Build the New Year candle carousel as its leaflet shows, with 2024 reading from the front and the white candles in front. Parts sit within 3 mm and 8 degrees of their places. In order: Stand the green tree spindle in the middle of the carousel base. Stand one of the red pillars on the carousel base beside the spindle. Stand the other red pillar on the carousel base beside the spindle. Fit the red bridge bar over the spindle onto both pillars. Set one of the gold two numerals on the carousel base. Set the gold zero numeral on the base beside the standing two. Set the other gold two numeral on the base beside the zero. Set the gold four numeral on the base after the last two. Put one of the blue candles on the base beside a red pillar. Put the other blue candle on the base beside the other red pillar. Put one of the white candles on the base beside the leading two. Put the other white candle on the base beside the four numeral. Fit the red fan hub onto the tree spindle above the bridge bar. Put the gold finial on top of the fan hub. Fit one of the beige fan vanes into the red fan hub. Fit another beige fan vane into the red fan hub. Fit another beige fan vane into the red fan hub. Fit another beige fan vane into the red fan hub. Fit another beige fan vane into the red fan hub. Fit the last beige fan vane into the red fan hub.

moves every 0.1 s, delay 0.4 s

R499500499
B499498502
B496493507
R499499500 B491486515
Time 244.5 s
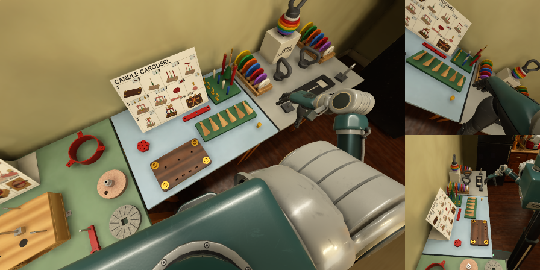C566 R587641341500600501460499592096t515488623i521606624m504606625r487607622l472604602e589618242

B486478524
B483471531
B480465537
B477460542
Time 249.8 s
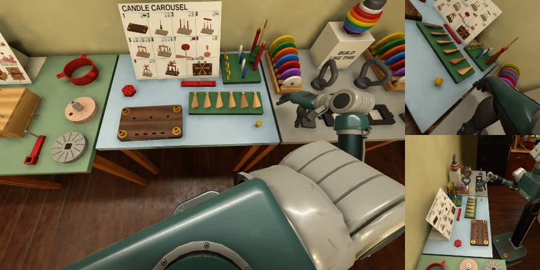C566 R587640341500600501460500592096t515488623i521605624m504606625r487606622l472604602e590618242

R492465529500504500500t500512500i500489500m500488500r500488500l500492503
R490463536500504500500t500513500i500490500m500488500r500488500l500491502
R490463540500504500500t500513500i500489500m500488500r500488500l500488501
R490463542500505500500t500511500i500488500m500488500r500488500l500488500
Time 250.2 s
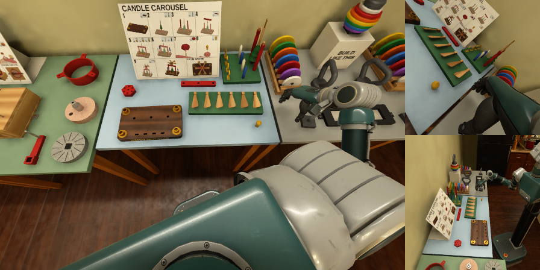C566 R587632345500600501461499592075t515502625i521591626m504593625r488593622l472596607e594616249

R489463542500505500500t500509500i500487500m500488500r500488500l500489500
R489463542500505500500t500509500i500488500m500488500r500488500l500489500
R488463542500504500500t500509500i500493500m500495500r500495500l500490500
R488464542500504500500t500503500m500495500r500496500l500496500
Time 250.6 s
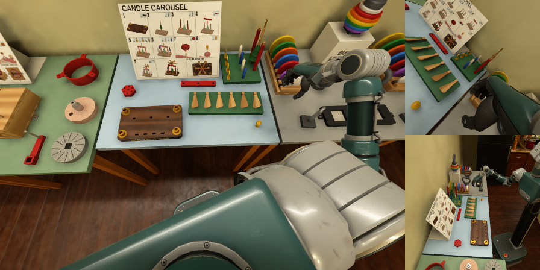C566 R583615362500600500468500595041t515519624i521575626m504576625r488576622l473579609e600608269

R488465542501505500500t500501500m500499500l500497500
R489471541501505500500t500505498i500496498m500497499
R489478539501504500500t500502500i500499500m500499500e495467533
R489488540501504500500i500501500e486480534
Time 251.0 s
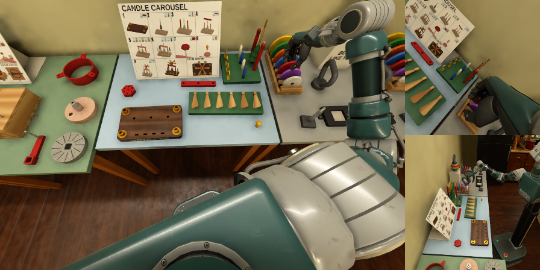C566 R578600379500600499474501597021t515529625i521564626m504565626r488565622l472568609e605593288

R488494541501505501500e476495536
R487498542501505500500
R486499542501504500500
R486500542501504500500
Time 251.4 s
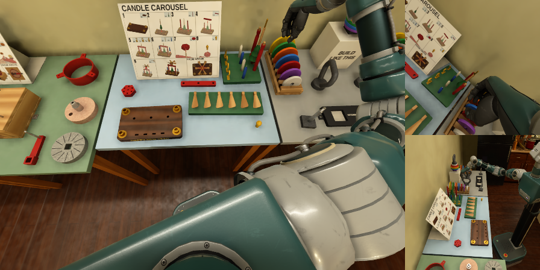C566 R575591396501600499481501598017t515531624i521563625m504563625r488564622l472566609e603579303

R486501541501504500500
R487503536501503499500
R489506530501503499500
R491509520
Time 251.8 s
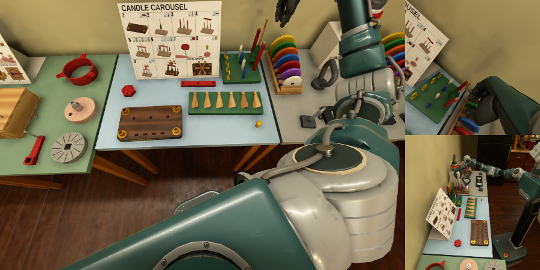C566 R572590414500600499489501599018t515530625i521564625m504563625r488564622l472566609e590578317

R493509512501501500500
R496506505
hold
hold
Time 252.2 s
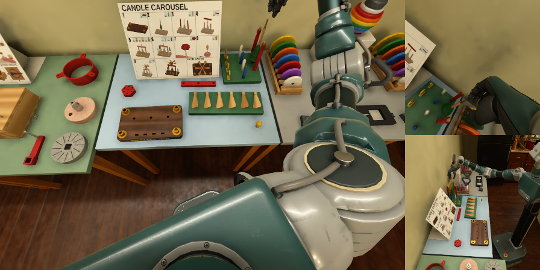C566 R569592426500600499494501600018t515530625i521564625m504563626r488564622l472566609e578575327

hold
hold
hold
hold
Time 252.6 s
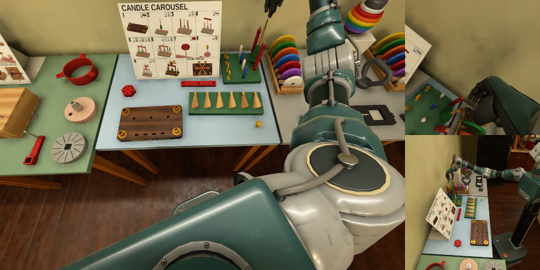C566 R568594428500600499494501600018t515530625i521564625m504563626r488564622l472566609e576575328

R498498497
hold
hold
hold
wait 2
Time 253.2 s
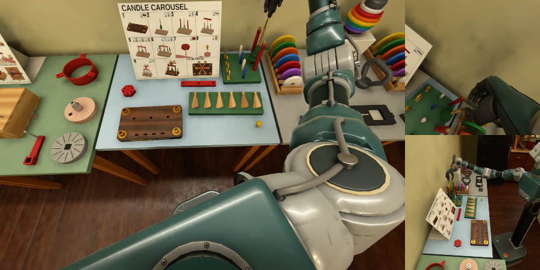C566 R567594428500600499494501600018t515530625i521564625m504563626r488564622l472566609e576576327

hold
R500499495501500500500
R500501493
R501508494
R500515497
R499522498
R499527498
R500528498
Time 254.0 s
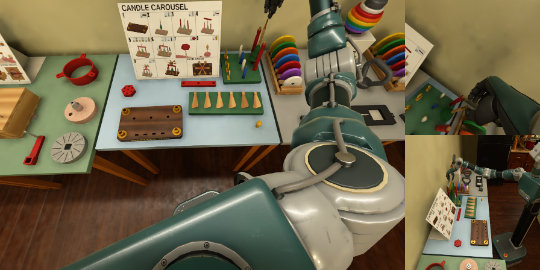C566 R568595427500600500494500600018t515530625i521564625m504563626r488564622l472566609e578577326

R500526498t500503500i500498500m500497500r500497500l500497500
R499519498t500504499m500499499
R499513498t501508498i500496499m500498499
Rt500501500i500499500m500499500
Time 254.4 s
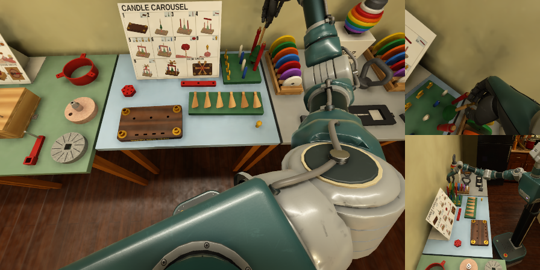C566 R568607427500600500494500600018t515530625i521564625m504563626r488564622l472566609e579582324

Rt500503499i500499499m500498500
Rt500506498i500497499m500498499
Rt500502501i500497501m500496501r500495500l500494500
Ri500499501m500496501
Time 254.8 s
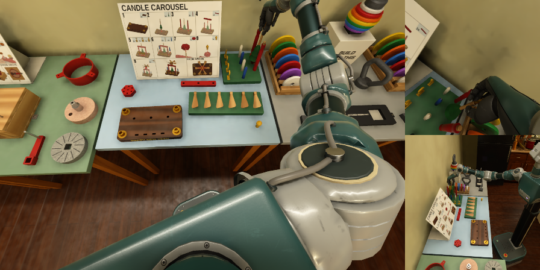C566 R568612427500600500494500600010t516536623i521560625m504561625r488561622l472563609e579584323

Rt499499502i500497501m500496501r500494500l500494500
Rt500504500i500495500m500494499r500494500l500494500
Rt500500499i500495500m500499500
Rt500502499i500495499m500498499r500496500
